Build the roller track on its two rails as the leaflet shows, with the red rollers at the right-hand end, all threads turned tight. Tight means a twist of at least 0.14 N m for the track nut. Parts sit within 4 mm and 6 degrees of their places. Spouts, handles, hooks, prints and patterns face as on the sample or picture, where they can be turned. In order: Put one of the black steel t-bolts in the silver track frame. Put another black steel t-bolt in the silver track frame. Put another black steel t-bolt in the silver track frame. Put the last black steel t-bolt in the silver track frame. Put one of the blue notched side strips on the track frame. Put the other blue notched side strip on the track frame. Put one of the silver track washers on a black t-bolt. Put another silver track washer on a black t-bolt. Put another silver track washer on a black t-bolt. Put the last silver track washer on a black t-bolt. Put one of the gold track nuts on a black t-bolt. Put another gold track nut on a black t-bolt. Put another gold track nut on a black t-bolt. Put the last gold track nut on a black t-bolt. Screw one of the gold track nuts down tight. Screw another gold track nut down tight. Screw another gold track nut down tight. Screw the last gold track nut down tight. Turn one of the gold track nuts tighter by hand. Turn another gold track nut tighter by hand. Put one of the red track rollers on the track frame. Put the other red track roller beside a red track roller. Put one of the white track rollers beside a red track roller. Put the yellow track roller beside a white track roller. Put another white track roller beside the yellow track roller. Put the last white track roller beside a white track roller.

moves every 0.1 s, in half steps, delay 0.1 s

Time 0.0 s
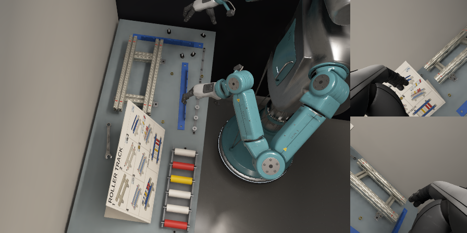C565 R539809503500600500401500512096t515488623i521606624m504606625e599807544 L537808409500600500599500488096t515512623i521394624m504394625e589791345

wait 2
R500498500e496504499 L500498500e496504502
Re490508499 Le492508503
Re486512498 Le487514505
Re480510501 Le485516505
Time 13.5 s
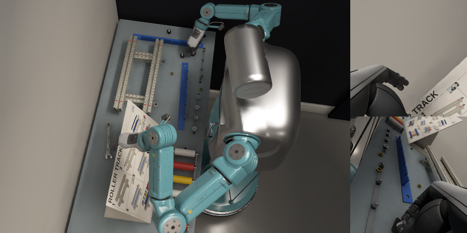C565 R539891521500600500438500422000t515535624i516556626m506544574e616822524 L476807361500600500599500487096t515512623i521394624m504394625e509803300

Rt500503499i500496498m500500499
Rt501507498i501492497m500500497
R499496501t501510497i501491496
R486478506500494500500m500500497
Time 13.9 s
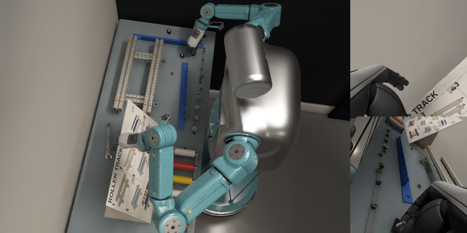C565 R539891521500600500438500422000t515535624i516554625m506544573e616822524 L476807361500600500599500487096t515512623i521394624m504394625e509803300

R468456511500488500500t501510497m500500497
R436444522499476501500m500500497
R412444530499466501500m500500497e396462562
R415450530499468501500m500500497e393450559
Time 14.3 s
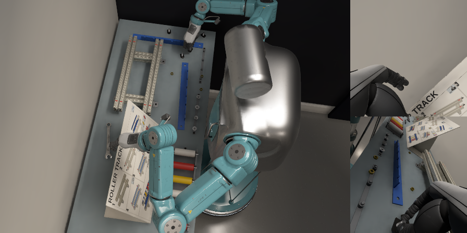C565 R532883523500600500445500416000t515536624i516554625m506544569e609820529 L477807361500600500599500487096t515512623i521394624m504394625e509803300

R432458527499474501500
R441464525499478501500m500500497
R440468526499478501500
R437480524500478500500m500500497
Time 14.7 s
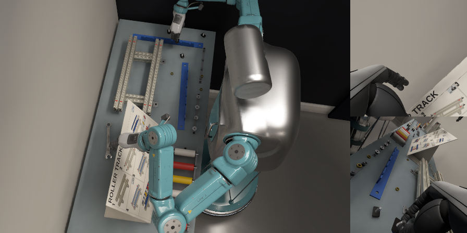C565 R516874529499600498464498407000t515536624i516554625m506544566e589812538 L476807361500600500599500487096t515512623i521394624m504394625e509803301

R434490521500476500500
R437496521500478503500
R445512518500480503500
R459524514501486501500
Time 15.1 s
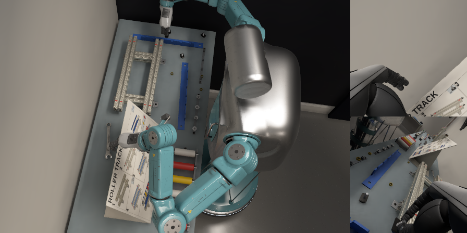C565 R503871534500600497480497402000t515536624i516554625m506544564e569819535 L476807361500600500599500487096t515512623i521394624m504394625e509803301

R478518506500492500500
hold
hold
hold
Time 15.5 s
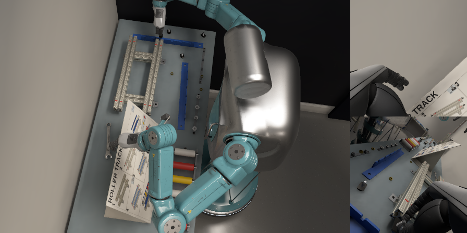C565 R498875535500600497488497401000t515536624i516554625m506544564e559820531 L476807361500600500599500487096t515512623i521394624m504394625e509803301

hold
R496500496496498502500
R493498490490496502500
R492498488
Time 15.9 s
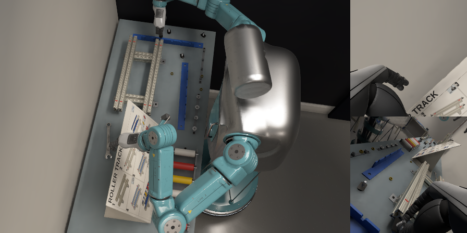C565 R497875535499600496488496401000t515536624i516554625m506544564e559821531 L476807361500600500599500487096t515512623i521394624m504394625e509803301

R494500489497500500500
R498500490
R500500492
R498500493
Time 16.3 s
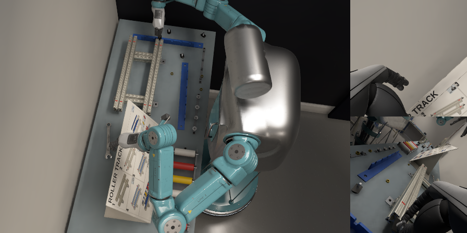C565 R496874533499600492489492401000t515536624i516554625m506544564e558821530 L476807361500600500599500487096t515512623i521394624m504394625e509803301

R500500492
R500500494
hold
hold
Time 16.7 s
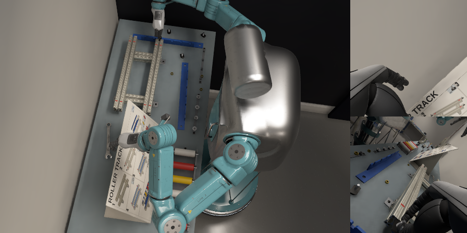C565 R496874531499600493489492401000t515536624i516554625m506544564e558822530 L476807361500600500599500487096t515512623i521394624m504394625e509803301

R501500496
R501500493
R500500494
R498500496
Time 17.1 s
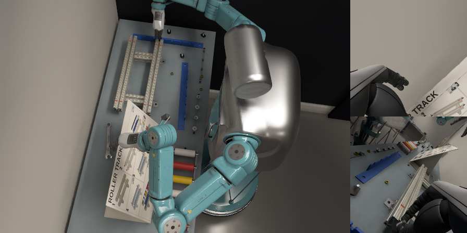C565 R496875530499600492489492401000t515536624i516554625m506544564e559822530 L476807361500600500599500487096t515512623i521394624m504394625e509803301

R500500494
hold
R500500497
R498500496
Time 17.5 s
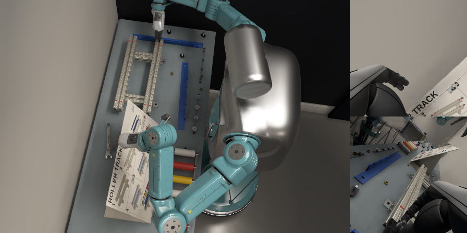C565 R496875529499600493489492401000t515536624i516554625m506544564e559822530 L476807361500600500599500487096t515512623i521394624m504394625e509803301

R498500496
R500500494
Rt501506498i501495498m500501499
Rt501504499i501497499m500501500
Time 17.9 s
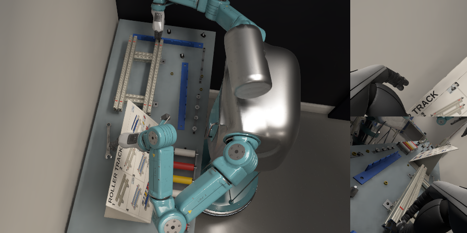C565 R496875529499600492489492401000t515536624i516554625m506544564e559822530 L476807361500600500599500487096t515512623i521394624m504394625e509803301

Rm500500502
hold
R500500497i500496499m500499502
R496500475
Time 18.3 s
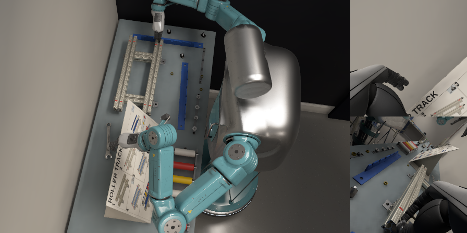C565 R496875528499600492489492401000t516536624i517555625m506545565e560822530 L476807361500600500599500487096t515512623i521394624m504394625e509803301

R492500449
R491500434497502500500
R489500430e514510497
R490500428500504500500e511510497
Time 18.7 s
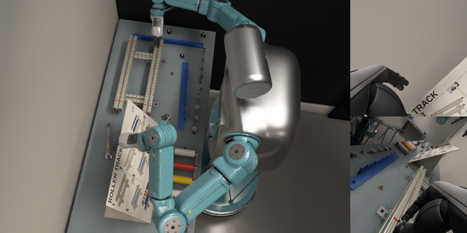C565 R495875519499600492488492401000t516536624i516555625m506544566e562825529 L476807361500600500599500487096t515512623i521394624m504394625e509803301

R490500428
R490500428t500503499m500500501
R490500428499502501500
R490500428
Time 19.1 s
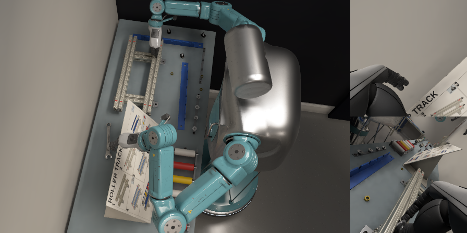C565 R493874504499600493487492401000t516536624i516555625m506544566e563827528 L476807361500600500599500487096t515512623i521394624m504394625e509803301

R490500428499504499500
R487500428
R489500427500502500500
R489500427499502501500
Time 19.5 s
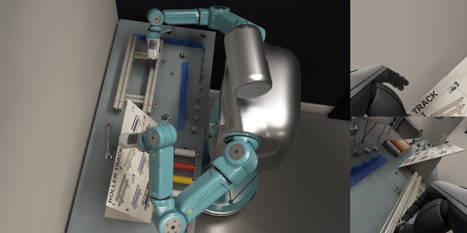C565 R491875489499600492484492402000t516536624i516555625m506544566e561831525 L476807361500600500599500487096t515512623i521394624m504394625e509803301

R490500428499502501500
R489500430500504500500
R490500428
R489500427
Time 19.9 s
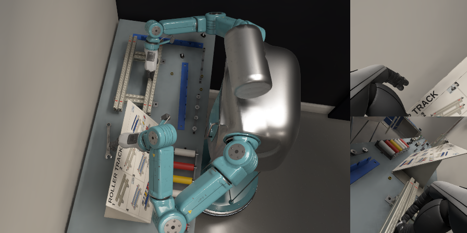C565 R489875473499600492483492402000t516536624i516555625m506544567e558835520 L476807361500600500599500487096t515512623i521394624m504394625e509803301

R490500428499502501500
R490500428499504501500
R489500430
R489500430500502500500
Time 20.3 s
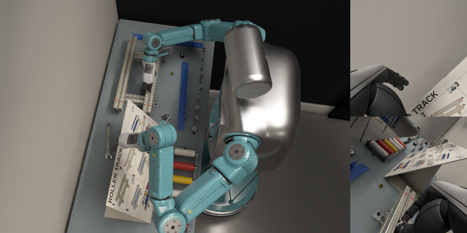C565 R487875457498600492481492402000t516536624i516555625m506544567e553839513 L476807361500600500599500487096t515512623i521394624m504394625e509803301

R491500434500502500500
R492500449500502500500
R496500466
R498500485
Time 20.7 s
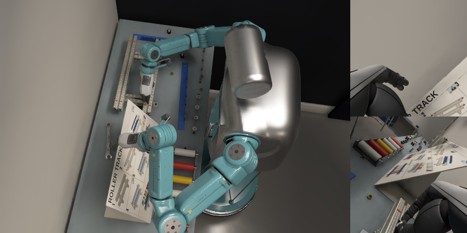C565 R485875444498600493479492402000t516536624i516555625m506544567e548842506 L476807361500600500599500487096t515512623i521394624m504394625e509803301

R498500496
R500500500
hold
hold
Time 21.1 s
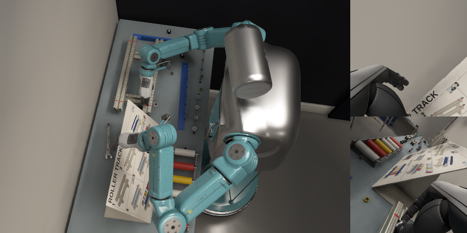C565 R485875442498600492479492403000t516536624i516555625m506544567e547842505 L476807361500600500599500487096t515512623i521394624m504394625e509803301

hold
R498500493
R499500486
R498500485
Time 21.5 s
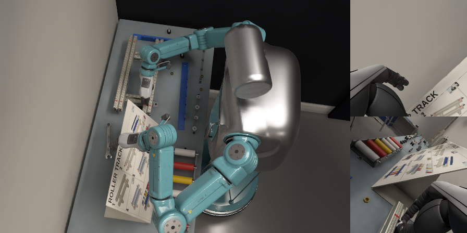C565 R485875441498600492479492403000t516536624i516555625m506544567e547842505 L476807361500600500599500487096t515512623i521394624m504394625e509803300

R500500489
R500500494
hold
hold
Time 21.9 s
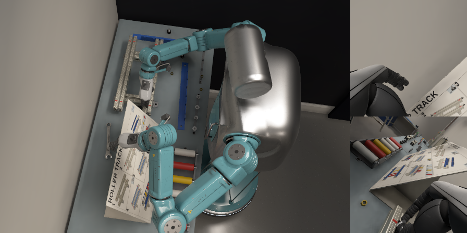C565 R485875439498600492479492403000t515536624i516555625m506544567e546843503 L476807361500600500599500487096t515512623i521394624m504394625e509803300

Rt500503499i501497499
Rt500501500i500499500
Rt500499500i500501500
Ri500501500
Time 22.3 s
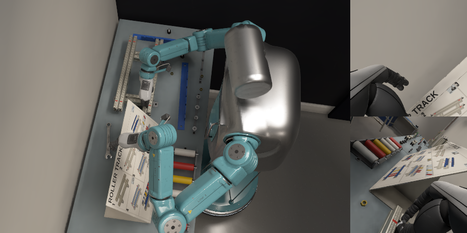C565 R485875439498600492479492403000t515536624i516555626m506544567e546843503 L476807361500600500599500487096t515512623i521394624m504394625e509803300

Rt500498500i500502500
Rt500497500i499503500
Rt500495500i499506500m500500501
Ri499506500m500499503
Rt500498500m500498504
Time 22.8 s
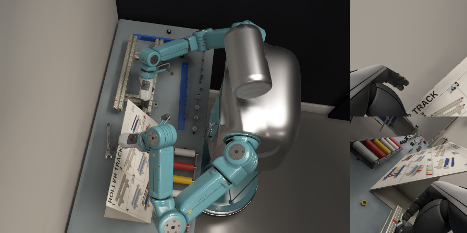C565 R485875439498600492479492403006t515531624i516560625m506544567e546843503 L476807361500600500599500487096t515512623i521394624m504394625e509803300

Rm500499504
hold
Ri500501500m500500502
Rm500500502
hold
Rm500501502
R500496500
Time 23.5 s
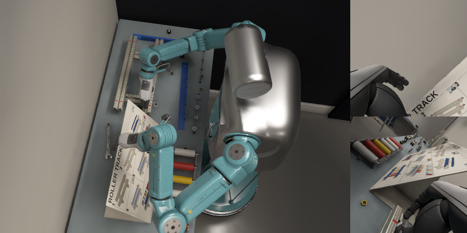C565 R485875439498600492479492403008t515530624i515564626m507543573e546843503 L476807361500600500599500487096t515512623i521394624m504394625e509803300

R502476504
R506456514500498500500
R522456547500492500500
R538472582503484500500
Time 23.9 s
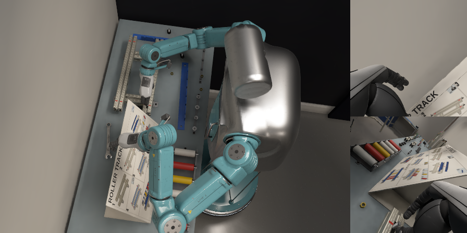C565 R486868441498600492480492402008t515530624i515564626m507543574e546841505 L476807361500600500599500487096t515512623i521394624m504394625e509803300

R549496603504480498500
R551512607503480497500
R551522607503480497500
R551524607504480498500
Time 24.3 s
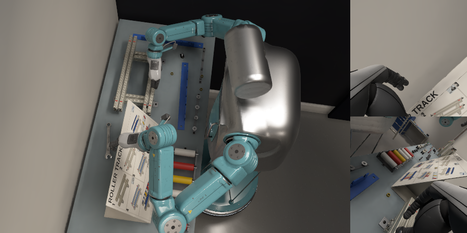C565 R496868463499600494494494400008t515530624i515564626m507543574e555836518 L476807361500600500599500487096t515512623i521394624m504394625e509803300

R551526607503480500500
R551528607503480500500
R551528607504480498500
R551526607506480500500
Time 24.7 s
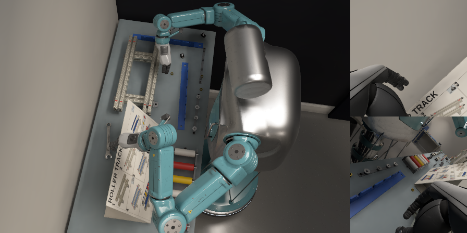C565 R506874486500600496509496400008t515530624i515564626m507543574e567829528 L476807361500600500599500487096t515512623i521394624m504394625e509803300

R551526607506480500500
R551526604503480500500
R543522592503482500500
R535518577503484500500
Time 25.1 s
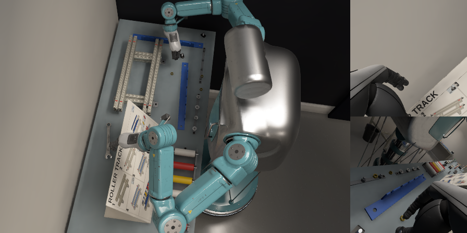C565 R517879509500600498523498403008t515530624i515564626m507543574e576821534 L476807361500600500599500487096t515512623i521394624m504394625e509803300

R526514554503488500500
R517510535
R509504517503498500500
hold
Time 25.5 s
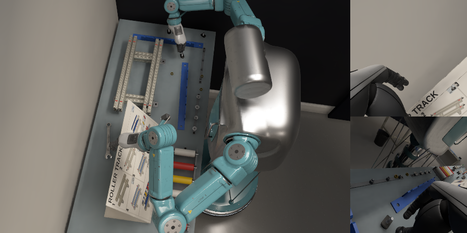C565 R521882520500600500529500404008t515530624i515564626m507543574e578818536 L476807361500600500599500487096t515512623i521394624m504394625e509803300

R500500500
hold
R501502499
R508514494500508500500
R515526490500516500500
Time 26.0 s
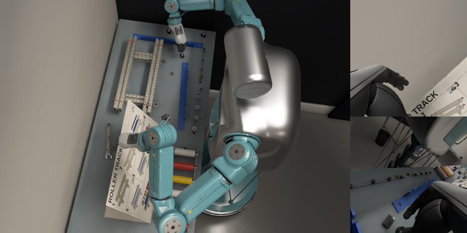C565 R522882520500600500530500405008t515530624i515564626m507543574e578818536 L476807361500600500599500487096t515512623i521394624m504394625e509803300

R517528491500516500500
R511528494500510500500
R506526497
R501524499
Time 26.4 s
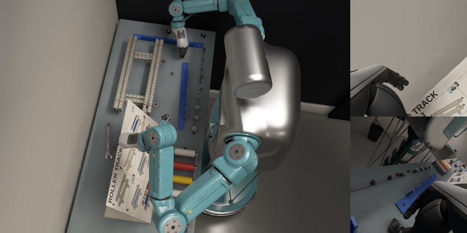C565 R525887518500600500520500402008t515530624i515564626m507543574e582818536 L476807361500600500599500487096t515512623i521394624m504394625e509803301

R500514500
hold
hold
Rt500501501i500497500
Rt500504501i500494500
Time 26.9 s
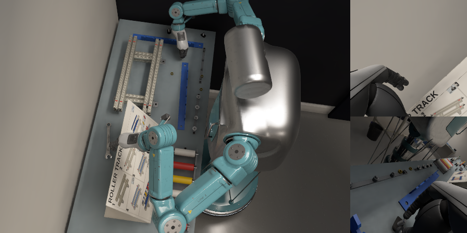C565 R525891518500600500520500402008t515530624i515564626m507543574e582820535 L476807361500600500599500487096t515512623i521394624m504394625e509803300

Rt500504500
Rt500506500i501494500
Rt500506500i501494500
Rt500505500i501494500
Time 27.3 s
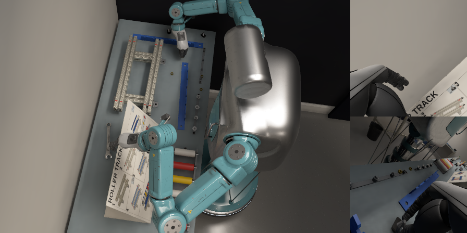C565 R525891518500600500520500402000t515535625i516557626m507543574e582820535 L476807361500600500599500487096t515512623i521394624m504394625e509803300

Rt500501499i500496499
Rt500505498i501494497m500500499
Rt501509497i502490496m500500497
Rt501513496i502490496
